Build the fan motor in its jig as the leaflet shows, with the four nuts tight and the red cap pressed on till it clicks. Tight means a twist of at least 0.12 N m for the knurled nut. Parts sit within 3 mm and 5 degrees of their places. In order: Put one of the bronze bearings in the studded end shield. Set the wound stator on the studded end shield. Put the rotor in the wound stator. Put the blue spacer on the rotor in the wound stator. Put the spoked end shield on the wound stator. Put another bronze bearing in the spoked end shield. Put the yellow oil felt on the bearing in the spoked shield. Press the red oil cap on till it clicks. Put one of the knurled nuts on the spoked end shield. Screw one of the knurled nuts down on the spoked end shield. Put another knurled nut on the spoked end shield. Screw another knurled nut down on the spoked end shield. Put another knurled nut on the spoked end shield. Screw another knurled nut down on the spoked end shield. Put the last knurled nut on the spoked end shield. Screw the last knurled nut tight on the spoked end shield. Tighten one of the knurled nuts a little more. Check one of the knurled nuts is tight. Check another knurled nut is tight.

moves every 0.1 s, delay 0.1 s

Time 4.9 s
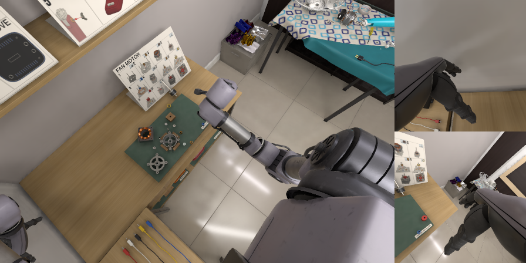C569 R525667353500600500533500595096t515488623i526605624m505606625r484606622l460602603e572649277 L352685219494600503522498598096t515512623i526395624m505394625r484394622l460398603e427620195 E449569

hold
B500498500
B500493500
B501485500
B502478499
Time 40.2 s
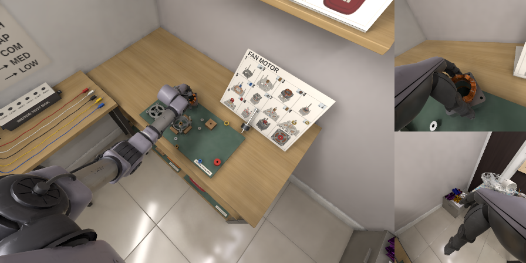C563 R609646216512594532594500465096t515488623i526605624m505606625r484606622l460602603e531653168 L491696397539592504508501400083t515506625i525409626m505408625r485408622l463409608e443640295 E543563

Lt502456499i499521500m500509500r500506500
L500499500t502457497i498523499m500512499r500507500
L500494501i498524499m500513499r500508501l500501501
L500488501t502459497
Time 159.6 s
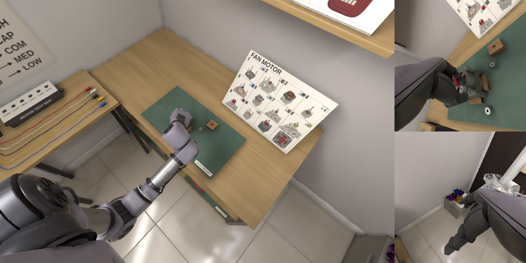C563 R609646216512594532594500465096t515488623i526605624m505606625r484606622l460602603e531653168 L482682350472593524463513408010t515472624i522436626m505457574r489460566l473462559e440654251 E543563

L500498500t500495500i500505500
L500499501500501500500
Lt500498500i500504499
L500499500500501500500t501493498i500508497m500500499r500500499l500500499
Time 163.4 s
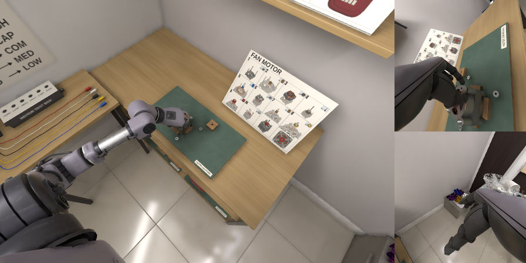C563 R609646216512594532594500465096t515488623i526605624m505606625r484606622l460602603e531653168 L482682350507593536401512488013t515473624i522436625m505455562r488457556l472460551e401641271 E543563

L502500500502453500500m500499507r500503507l501502506
L502500500501450501500t500499500m500500506r500501505l500501505
L504500500500448501500m500500505r500500504
L503499502501452502500t500498500i500503500m500501504r500500503l500500502
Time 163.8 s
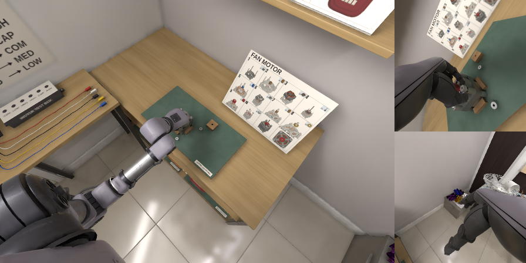C563 R609646215512594532594500465096t515488623i526605624m505606625r484606622l460602603e531653168 L481682350483593532433513427011t515472624i522436626m505456571r489460563l473462558e429653253 E543563

L503499501501471502500t500495500i500505500
Ll500500501
L498501499501499501500t500499500i500502499
L499500500t500496499i499506498r500500499l500500499
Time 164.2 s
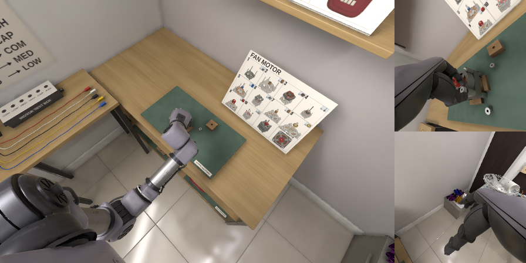C563 R609646216512594532594500465096t515488623i526605624m505606625r484606622l460602603e531653168 L482681350472593524462513408006t515469625i522440626m505457574r489460566l473462559e440654251 E543563

L501500500500501500500t501491497i499511496m500500497r500500497l500500497
Lt501487496i499514495
Lt502486496i499513495m500500497r500500497l500500498
Lt502485495i499515494m500500497r500500497l500500498
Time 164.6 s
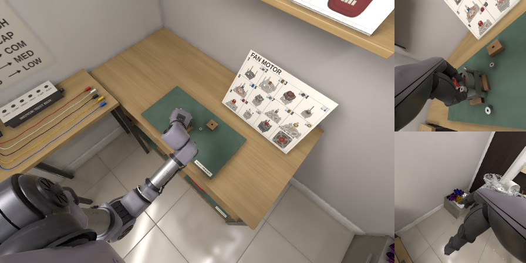C563 R609646216512594532594500465096t515488623i526605624m505606625r484606622l460602603e531653168 L482682350472593525462513409002t514467624i521442625m505456571r489460563l473462557e440654251 E543563

L499499500500505500500t502488497i499512496m500500497l500500498
L498500500500525500500t502494498i500506498m500500497r500500497l500500498
L497500500500543500500m500500497l500499498
L496500500500549500500t502494498m500500497r500499497l500499498
